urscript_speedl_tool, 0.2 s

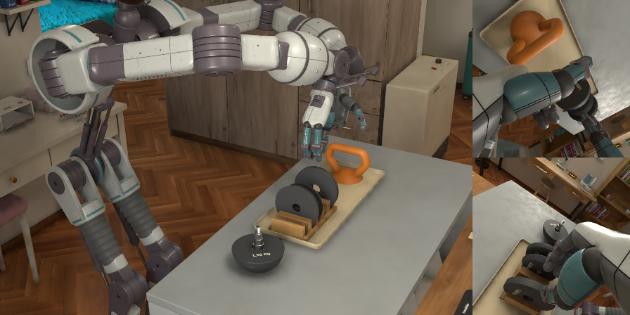R 209 810 1653, 1 100 0, -54 0 -84, 25, tips 21 36 153, 34 81 155, 9 81 155. L 247 782 1803, -53 0 -85, 1 -100 0, 0, tips 123 -79 91, 30 -60 150, 7 -61 148. Base. Camera 1004, -1 45 89, 100 3 0

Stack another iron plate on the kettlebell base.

speedl(in_tool([-0.003, 0.000, 0.076, 0.00, 0.00, 0.00]), a=5) # right
rq_move(202) # right
set_thumb([0.000, 0.000, 0.000]) # right
set_index([0.000, 0.000, 0.000]) # right
set_middle([0.000, 0.000, 0.000]) # right
speedl(in_tool([0.000, 0.000, 0.000, 0.00, 0.00, 0.00]), a=5) # left
rq_move(220) # left
set_thumb([-0.208, 0.147, 0.197]) # left
set_index([0.000, -0.077, 0.013]) # left
set_middle([-0.003, -0.063, 0.013]) # left
set_base([0.000, 0.000, 0.00])
